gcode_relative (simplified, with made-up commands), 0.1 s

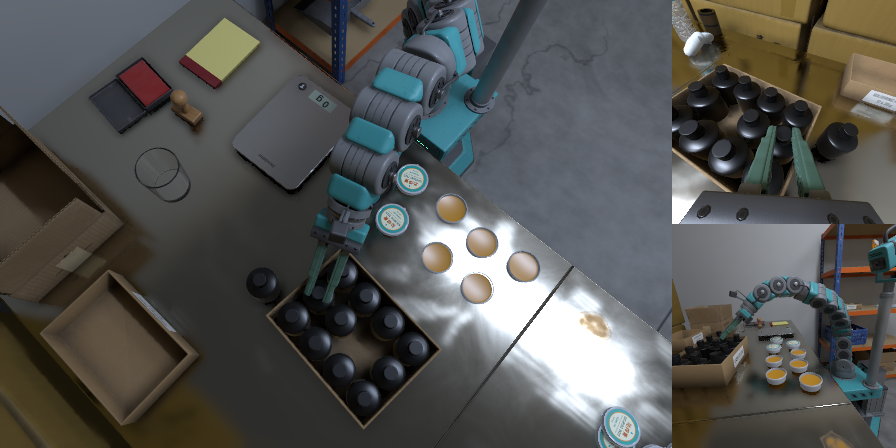R 717 239 886, 72 25 -65, 33 -94 0, 22. Camera 793 341 1653, -23 -20 -95, -67 74 1

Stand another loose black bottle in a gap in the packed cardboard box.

G91 G1 X0.0 Y0.2 Z-0.3 A0.0 B0.0 C0.0 S33.9
